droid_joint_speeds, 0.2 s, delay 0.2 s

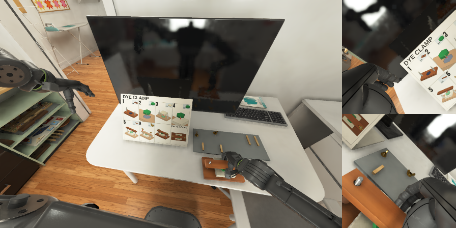R joints 6 60 -39 133 18 -65 54, 390 -215 86, 0 0 -100, 99 13 0, 37, tips 13 14 104, 17 64 105, 3 64 105, -11 63 102, -24 61 92. L joints 32 118 -26 125 99 -50 26, 403 401 382, 0 0 -100, -100 0 0, 81, tips 13 10 103, 18 -89 104, 3 -90 105, -11 -90 102, -24 -88 86. Torso joints 741. Base. Camera 131 14 663, 69 12 -72, 17 -99 0

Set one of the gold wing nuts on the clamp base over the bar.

[0.57, -0.28, -0.06, -0.54, 0.52, 0.08, -0.63, 0.37, 0.000, 0.000, 0.000, 0.000, 0.000, 0.000, 0.000, 0.000, 0.000, 0.000, 0.005, 0.000, 0.002, 0.007, 0.000, 0.00, 0.00, 0.00, 0.00, 0.00, 0.00, 0.00, 0.00, 0.000, 0.000, 0.000, 0.000, 0.000, 0.000, 0.000, 0.000, 0.000, 0.000, 0.000, 0.000, 0.000, 0.000, 0.000, 0.000, 0.000, 0.000, 0.00]
